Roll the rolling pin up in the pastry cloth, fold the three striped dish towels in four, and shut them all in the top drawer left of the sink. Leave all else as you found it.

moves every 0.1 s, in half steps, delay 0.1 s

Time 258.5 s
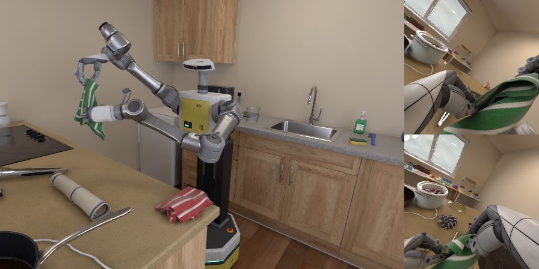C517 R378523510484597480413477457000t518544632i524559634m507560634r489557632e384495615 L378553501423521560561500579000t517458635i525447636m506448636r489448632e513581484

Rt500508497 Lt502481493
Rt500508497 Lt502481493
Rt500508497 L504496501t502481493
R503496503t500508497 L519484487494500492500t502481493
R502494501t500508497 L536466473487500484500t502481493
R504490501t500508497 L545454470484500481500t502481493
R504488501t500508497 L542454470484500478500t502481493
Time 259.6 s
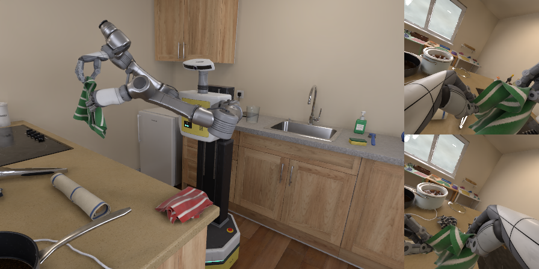C517 R378520510484596479413476457000t518544632i524559634m507560634r489557632e385494615 L390540491430547553561501579000t517458635i525447636m506448636r489448632e524554479

R505484504490494499500t500508497e494500513 L526444491472496489500t502481494
R506482502490494499500t500508497 L525444493472496489500t502481494
R507480501489492501500t500508497 L522442493472496489500t502481493
R506482500487492500500t500508497 L521442494471496491500t502482493
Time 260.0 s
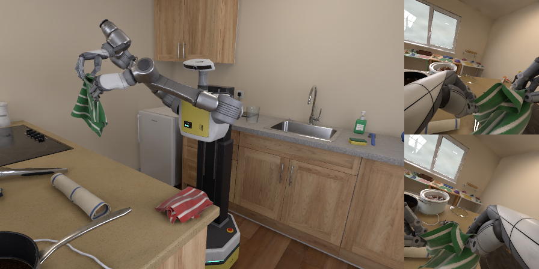C517 R378517510485595471415473455000t518544632i524559634m507560634r489557632e384494618 L396529488433562540559513580000t517458636i526446636m506448636r489448632e527539480

R507480498489494498500t500508497 L518440500471496491500t502482493
R507478498490494499500t500508497 L517438502472496489500t502482494
R510476498490492499500t500508497 L516436503472496489500t502481494
R508478499490492499500t500508497 L513436506474496491500t502481494
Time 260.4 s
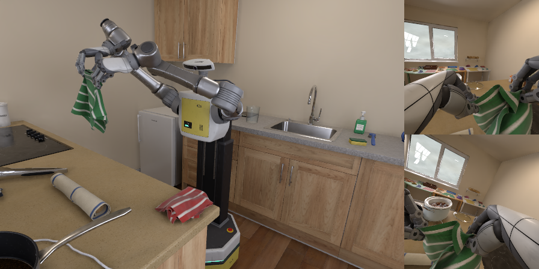C517 R380513508487592463417470452000t518544632i524559634m507560634r489557632e382495621 L399517487437574524558525577000t517458635i525446636m506448636r489448632e527528483

R507484501492496501500t500508497 L508456507481498494500t502482493
Rt500508497 Lt502482493
R503498500t500508497 Lt502482493
Rt500508497 Lt502482494
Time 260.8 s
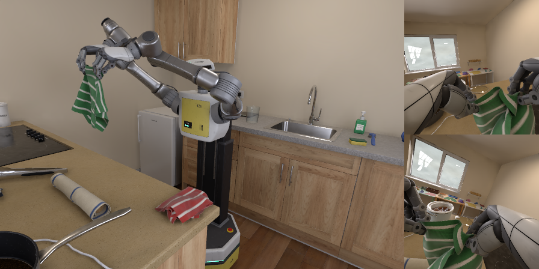C517 R381510508488590459419467452000t518544632i524559634m507560634r489557632e382495622 L400510487439578515559531575000t517458635i525446636m506448636r489448632e525521485

Rt500508497 Lt502482494
Rt500508497 Lt502482494
Rt500508497 L503496505t502482493
R505498504t500508497 Lt502482493
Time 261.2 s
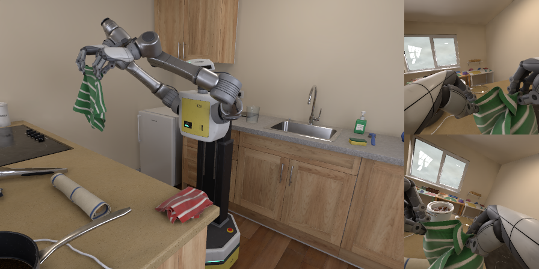C517 R381510508488590459419467452000t518544632i524559634m507560634r489557632e382495622 L400510487439578515558531575000t517458635i525446636m506448636r489448632e525521485

Rt500508497 Lt502482493
R504498501t500508497 Lt502481494
Rt500508497 Lt502481494
Rt500508497 Lt502481494
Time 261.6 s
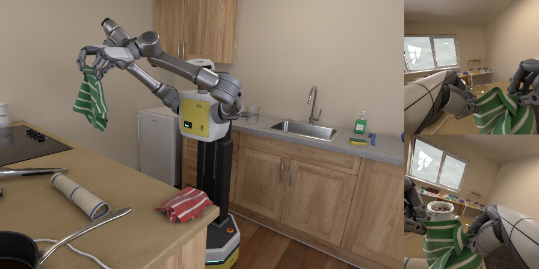C517 R381510508488590459419467452000t518544632i524559634m507560634r489557632e382495622 L400510487439578515558531575000t517458635i525446636m506448636r489448632e525521485

Rt500508497 Lt502482493
Rt500508497 Lt502482493
Rt500508497 Lt502482493
Rt500508497 Lt502482494
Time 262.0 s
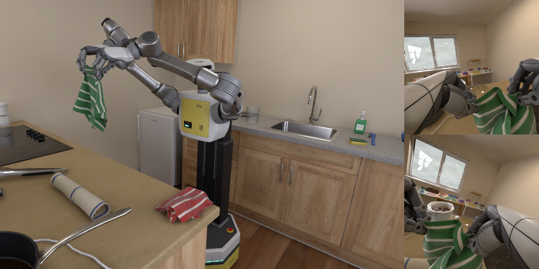C517 R381510508488590459419467452000t518544632i524559634m507560634r489557632e382495622 L400510487439578515558531575000t517458635i525446636m506448636r489448632e525521485

Rt500508497 L503498503t502481494
Rt500508497 Lt502481494
Rt500508497 Lt502482493
Rt500508497 Lt502482493
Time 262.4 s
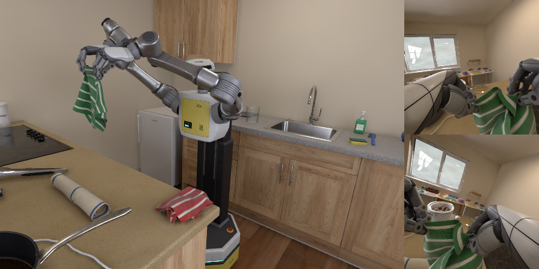C517 R381510508488590459419467452000t518544632i524559634m507560634r489557632e382495622 L400510487439578515558531575000t517458635i526446636m506448636r489448632e525521485

Rt500508497 Lt502482493
Rt500508497 Lt502482494
Rt500508497 Lt502481494
Rt500508497 Lt502481494
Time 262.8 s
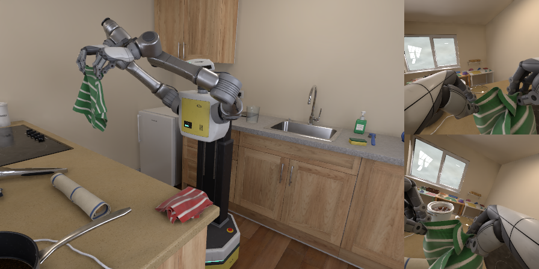C517 R381510508488590459419467452000t518544632i524559634m507560634r489557632e382495622 L400510487439578515558531575000t517458635i526446636m506448636r489448632e525521485

Rt500508497 Lt502482493
Rt500508497 Lt502482493
Rt500508497 Lt502482493
Rt500508497 Lt502482494
Rt500508497 Lt502482494
Rt500508497 Lt502482494
Rt500508497 Lt502482493
Rt500508497 Lt502482493
Rt500508497 Lt502482494
Rt500508497 Lt502481494
Rt500507498m499499500 Lt502481494
Rt499498500i500503500m500505500r500507500 Lt502482493
Rt497485502i501514501m500515501r500516500 Lt502482493
Rt496478502i501520501m500519501r500519500 Lt502482493
Rt497481501r500512500 Lt502481494
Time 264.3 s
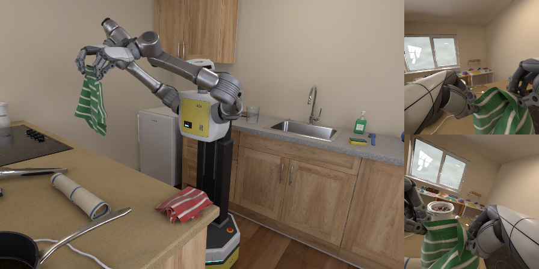C517 R381510508488590459419467452017t516536634i525568635m507570635r489568632e382495622 L400510487439578515558531575000t517458635i525447636m506448636r489448632e525521485

Ri500508500r500509500 Lt502481494
Lt502481494
Lt502482493
Lt502482493
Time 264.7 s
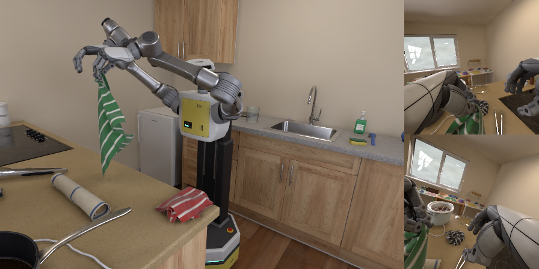C517 R381510508488590459419467452042t514522634i525580635m506580636r489580632e382495622 L400510487439578515558531575000t517458635i526446636m506448636r489448632e525521485

Lt502482493
Lt502482494
Lt502481494
Lt502481494
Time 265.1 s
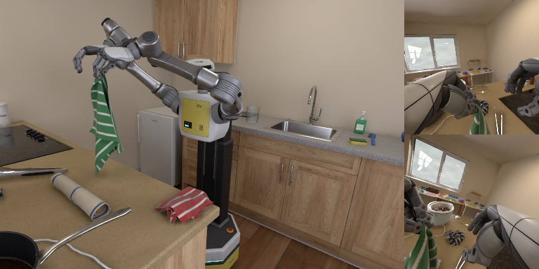C517 R381510508488590459419467452043t514521634i525580635m506580636r489581632e382495622 L400510487439578515558531575000t517458635i525446636m506448636r489448632e525521485

Lt502482493
Lt502482493
Lt502482493
Lt502482494
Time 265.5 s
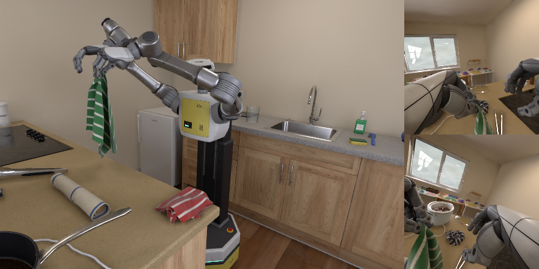C517 R381510508488590459419467452043t514521634i525580635m506580636r489581632e382495622 L400510487439578515558531575000t517458635i525446636m506448636r489448632e525521485

R492500512498496496500 L503494503497498497500t502481494
R472502529494492492500 L506484502491494489500t502481494
R455504546489488488500 L505474504485492484500t502482493e483458522
R449508553487486484500 L502472510482492481500t502482493
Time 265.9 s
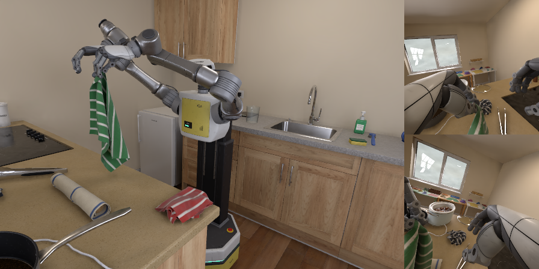C517 R378511511493589456419469450043t514521634i525580635m506580636r489581632e379497626 L401509486442581510558532575000t517458635i526446636m506448636r489448632e524519486

R455512549487484484500 L503474508482492481500t502482493
R463516540487484484500 L506476502482492481500t502482494
R474518527487486484500 L507480498483492483500t502482494
R485520521489488482500 L507482501485492484500t502482494
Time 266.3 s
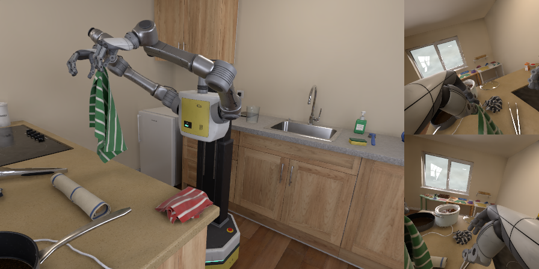C517 R369514520509585448422473443043t514521634i525580635m506580636r489581632e370506641 L402504487454589496558534574000t517458635i525446636m506448636r489448632e521509492

R493524515490488481500 L507484504488492487500t502482493
R498530511489490480500 L507484504491494489500t502482493
R499538510490492478500 L505486504494496489500t502482494
R498546509490492478500 L506488502494496489500t502482494
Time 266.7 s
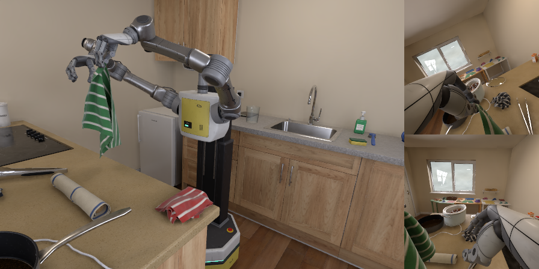C517 R367520523524578442423479439043t514521634i525580635m506580636r489581632e366514649 L403501487463592486558534574000t517458635i525446636m506448636r489448632e517504497

R499554507490490478500e485540524 L506486502492496491500t502482494
R501562508490490478500 L506488502491494492500t502482494
R501570508490492478500 L506488502491494492500t502482494
R499576507491492479500 L506488502492496491500t502482494
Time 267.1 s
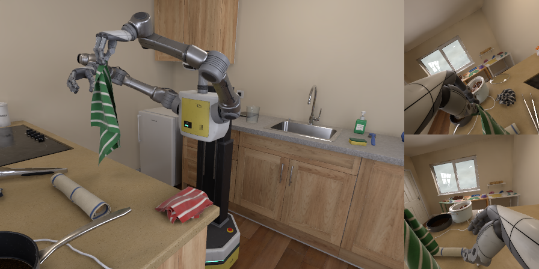C517 R367532524540568439425487436043t514521634i525580635m506580636r489581632e363523655 L404499487470593480557535574000t517458635i526446636m506448636r489448632e514501500

R500584506491490479500 L503490503494496489500t502482493
R500590506490490478500 L503490503492496491500t502482493
R502594504490492478500 L505492504492496491500t502482493
R502600504490492478500 L505492504492496491500t502482494
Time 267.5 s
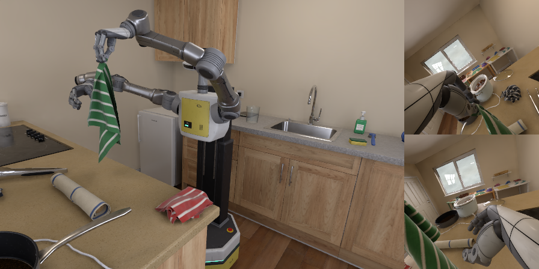C517 R367550526554557438427494432043t514521634i525580635m506580636r489581632e360535660 L404497487477594474558534574000t517458635i525446636m506448636r489448632e511498503

R505606504490490478500 L505494504492496491500t502482494
R503612503490492478500e489612504 L505496504492494491500t502482494
R503594503492494482500e496602499 L506498502495496493500t502482494
R503548503e497560497 L503498503497498497500t502482494
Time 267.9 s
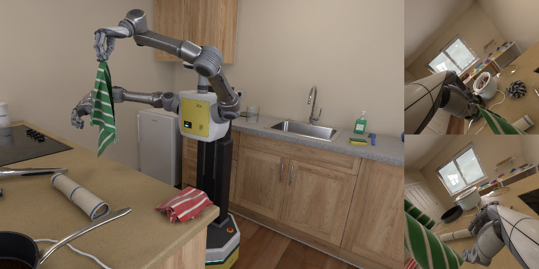C517 R367572526565544438431500428043t514521634i525580635m506580636r489581632e358554663 L404497487485594468558534574000t517458635i526446636m506448636r489448632e508496507

R506510500497498497500e498524493 Lt502482494
Re500510494 Lt502482494
Lt502482493
L504498501t502482493
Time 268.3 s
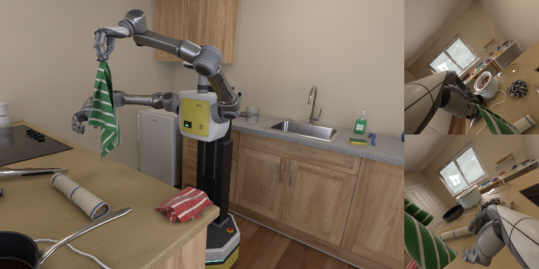C517 R368576526567541438432500427043t514521634i525580635m506580636r489581632e358561663 L405496487486593467557535574000t517458635i526446636m506448636r489448632e507495507

Lt502482493
L504498501t502482494
R504498501 Lt502482494
Lt502482494
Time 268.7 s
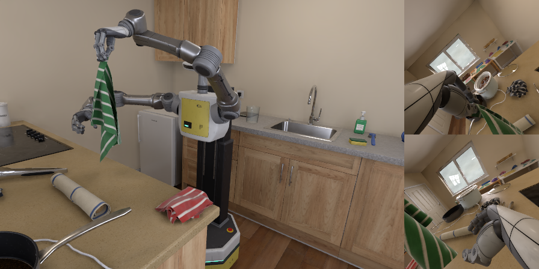C517 R367576526567540438432500427043t514521634i525580635m506580636r489581632e358561663 L404496487486593467558535574000t517458635i526446636m506448636r489448632e507495508

Lt502482494
Lt502482494
Lt502482494
Lt502482493
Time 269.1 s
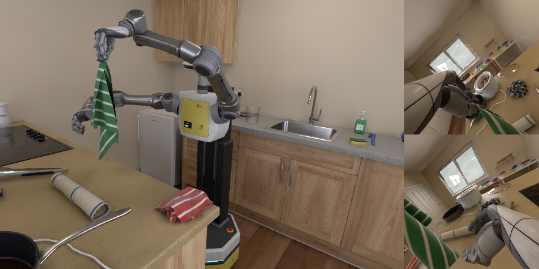C517 R368576526567541438432500427043t514521634i525580635m506580636r489581632e358561663 L404496487486594467557535574000t517458635i526446636m506448636r489448632e507495508

Lt502482493
Lt502482493
Lt502482494
Lt502482494
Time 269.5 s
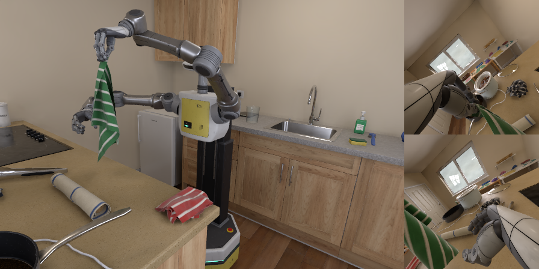C517 R368576526567541438432500427043t514521634i525580635m506580636r489581632e358561663 L404496487486594467557535574000t517458635i525446636m506448636r489448632e507495508

Lt502482494
Lt502482494
Lt502482494
Lt502482494
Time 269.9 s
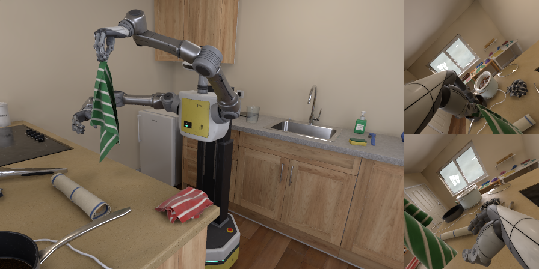C517 R368576526567541438432500427043t514521634i525580635m506580636r489581632e358561663 L404496487486594467557535574000t517458635i526446636m506448636r489448632e507495508

Lt502482493
Lt502482493
Lt502482493
Lt502482494
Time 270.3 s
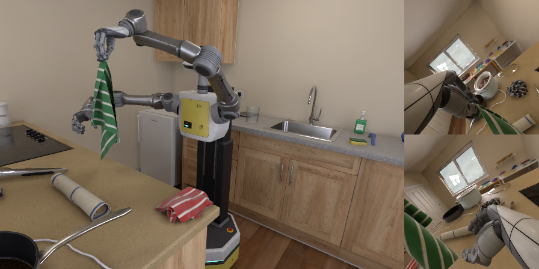C517 R368576526567541438432500427043t514521634i525580635m506580636r489581632e358561663 L404496487486594467557535574000t517458635i525446636m506448636r489448632e507495508

Lt502482494
Lt502482494
Lt502482494
Lt502482494
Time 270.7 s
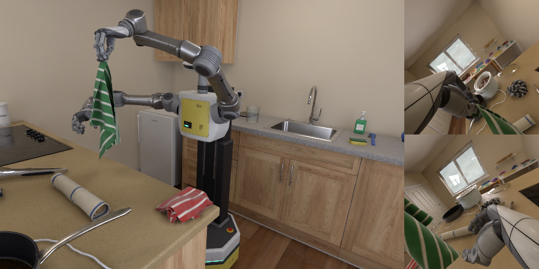C517 R368576526567541438432500427043t514521634i525580635m506580636r489581632e358561663 L404496487486594467557535574000t517458635i526446636m506448636r489448632e507495508

Lt502482494
Lt502482493
Lt502482493
Lt502482493
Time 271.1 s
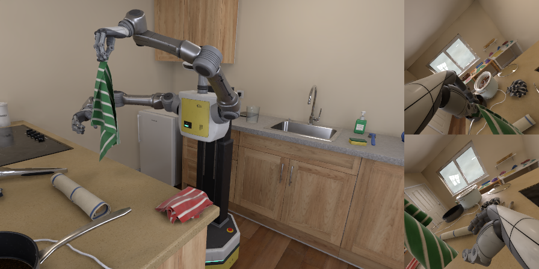C517 R368576526567541438432500427043t514521634i525580635m506580636r489581632e358561663 L404496487486594467557535574000t517458635i526446636m506448636r489448632e507495508

Lt502482494
Lt502482494
Lt502482494
Lt502482494
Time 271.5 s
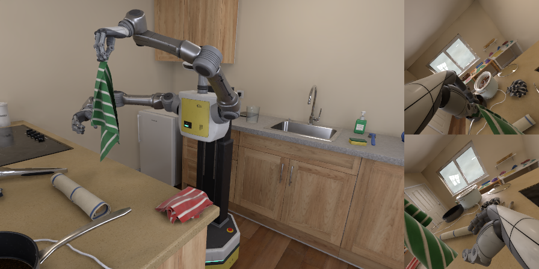C517 R368576526567541438432500427043t514521634i525580635m506580636r489581632e358561663 L404496487486594467557535574000t517458635i526446636m506448636r489448632e507495508

Lt502482494
Lt502482494
Lt502482494
Lt502482493
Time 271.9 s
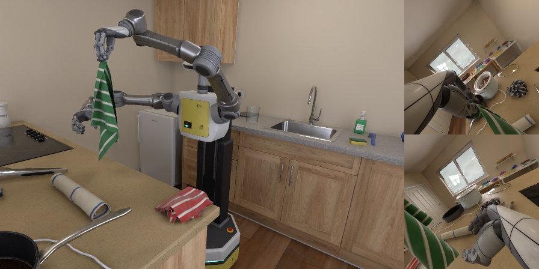C517 R368576526567541438432500427043t514521634i525580635m506580636r489581632e358561663 L404496487486594467557535574000t517458635i526446636m506448636r489448632e507495508

Lt502482493
Lt502482493
Lt502482494
Lt502482494
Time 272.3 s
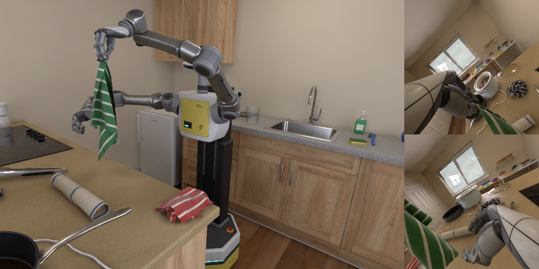C517 R368576526567541438432500427043t514521634i525580635m506580636r489581632e358561663 L404496487486594467557535574000t517458635i525446636m506448636r489448632e507495508

Lt502482494
Lt502482494
Lt502482494
Lt502482494
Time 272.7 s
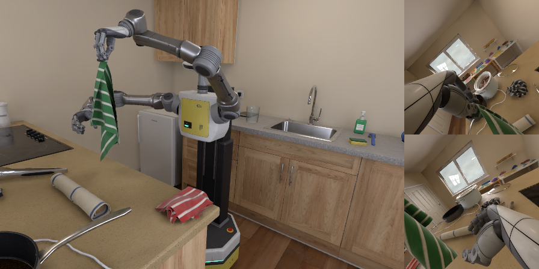C517 R368576526567541438432500427043t514521634i525580635m506580636r489581632e358561663 L404496487486594467557535574000t517458635i526446636m506448636r489448632e507495508

Lt502482493
Lt502482493
Lt502482493
Lt502482494
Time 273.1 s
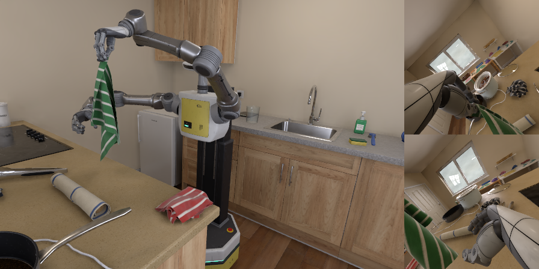C517 R368576526567541438432500427043t514521634i525580635m506580636r489581632e358561663 L404496487486594467557535574000t517458635i526446636m506448636r489448632e507495508

Lt502482494
Lt502482494
Lt502482494
Lt502482494
L504498501500502500500t502482494
L506500502497512497500t502482493e507500495
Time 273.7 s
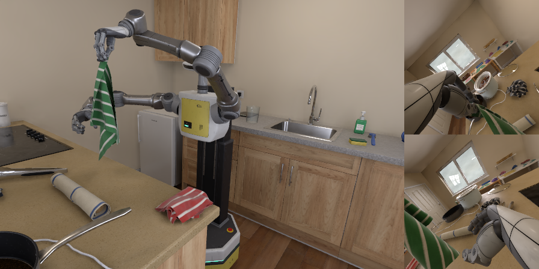C517 R368576526567541438432500427043t514521634i525580635m506580636r489581632e358561663 L404496487486594467557535574000t517458635i526446636m506448636r489448632e507495508

L507502504492522493500t502482493
L509502505491530492500t502482493
L507502504491532492500t502482494
L506502505490532494500t502482494
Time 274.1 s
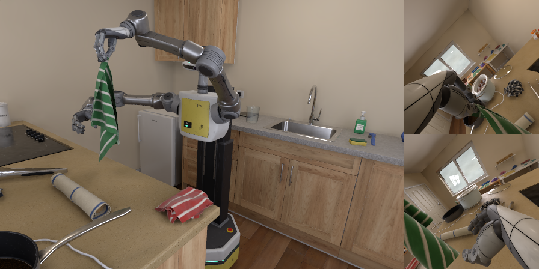C517 R368576526567541438432500427043t514521634i525580635m506580636r489581632e358561663 L405497488485593465569535564000t517458635i525446636m506448636r489448632e511496505

L506504505491530492500t502482494
L509502505491530492500t502482494
L509502505491532492500t502482494
L509504505492532493500t502482494
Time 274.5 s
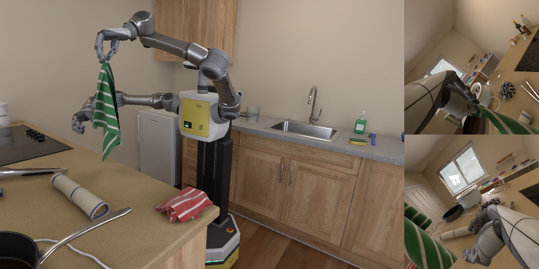C517 R367576526567541438432500427043t514521634i525580635m506580636r489581632e358561663 L405498489482591462583534543000t517458635i526446636m506448636r489448632e515498501

L509502505492532493500t502482494
L509502505491532492500t502482494e515508489
L508502507491532492500t502482494
L509502508491530492500t502482494
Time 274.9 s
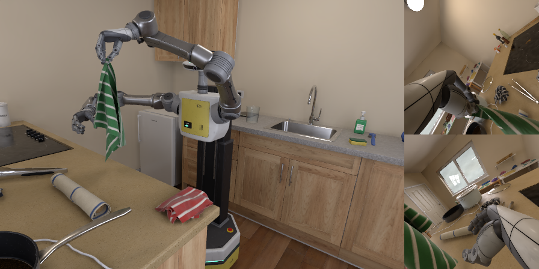C517 R368576526567541438432500427043t514521634i525580635m506580636r489581632e358561663 L406499489478589460593531520000t517458635i526446636m506448636r489448632e519501498

L509502505491530492500t502482494
L509504505491532492500t502482494
L509504505491532492500t502482494
L509502505491530492500t502482494
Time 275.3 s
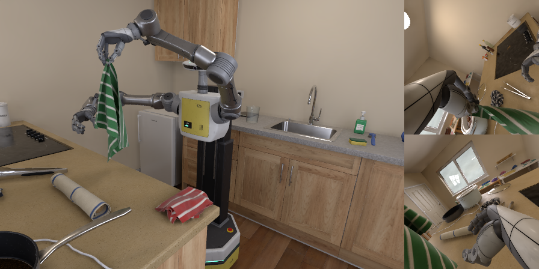C517 R368576526567541438432500427043t514521634i525580635m506580636r489581632e358561663 L407500491474588459596526495000t517457635i526446636m506448636r489448632e522503496

L509502505489530491500t502482494
L509504508488530490500t502482494
L509504508489528488500t502482493
L508502507488528487500t502482493
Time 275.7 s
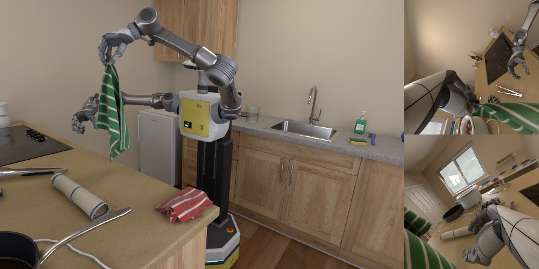C517 R368576526567541438432500427043t514521634i525580635m506580636r489581632e358561663 L408501492471586458594518472000t517457635i526446636m506448636r489448632e522505495

L509502508486528488500t502482494
L509504508486528488500t502482494e488498505
L510504506489528488500t502482494
L510502506489528488500t502482494
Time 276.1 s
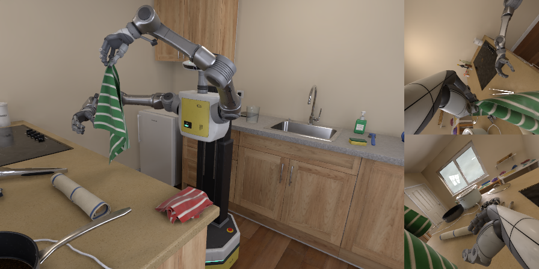C517 R367576526567541438432500427043t514521634i525580635m506580636r489581632e358561663 L409502493469584456587506451000t517457635i526446636m506448636r489448632e520505495

L509502508486528488500t502482494
L509504508486528488500t502482494
L509504508488528487500t502482494
L510502506488528487500t502482494
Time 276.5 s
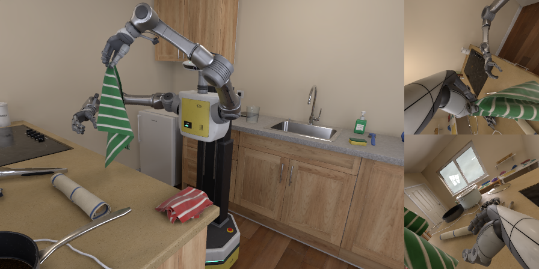C517 R367576526567541438432500427043t514521634i525580635m506580636r489581632e358561663 L410503495467583454575494434000t517457635i526446636m506448636r489448632e517505496

L509502508486528488500t502482494
L509502508486528488500t502482493
L509502508488528487500t502482493
L508502507486528485500t502482494
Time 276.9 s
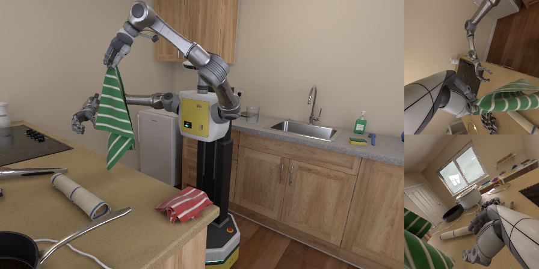C517 R368576526567541438432500427043t514521634i525580635m506580636r489581632e358561663 L411504496464581454558480421000t517457635i526446636m506448636r489448632e513504498

L509502505485526487500t502482494
L508502507483524486500t502482494
L508502507483524486500t502482494e475486520
L508502507483526486500t502482494
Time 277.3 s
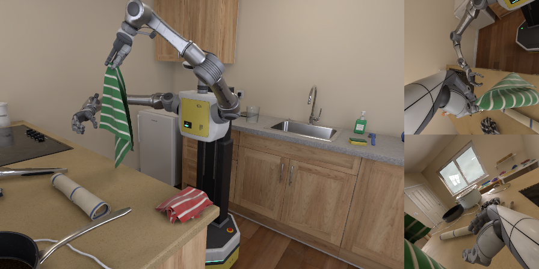C517 R367576526567541438432500427043t514521634i525580635m506580636r489581632e358561663 L412504497463579452539466414000t517457635i526446636m506448636r489448632e508503501

L509502508483526486500t502482494
L508502507483524486500t502482494
L508500507483524486500t502482493
L508500507483526486500t502482493
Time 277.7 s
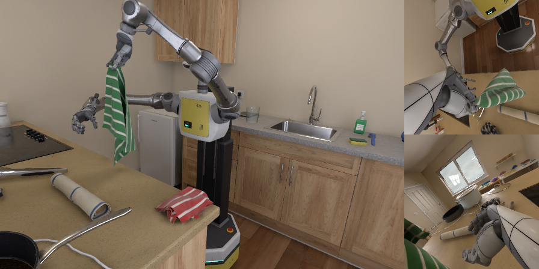C517 R368576526567541438432500427043t514521634i525580635m506580636r489581632e358561663 L413505498461577449518452414000t517457635i526446636m506448636r489448632e504501504

L509502505483526486500t502482494
L509502505483524486500t502482494e482488524
L509500505485524487500t502482494e488480526
L506498505489516491500t502482494e490484521
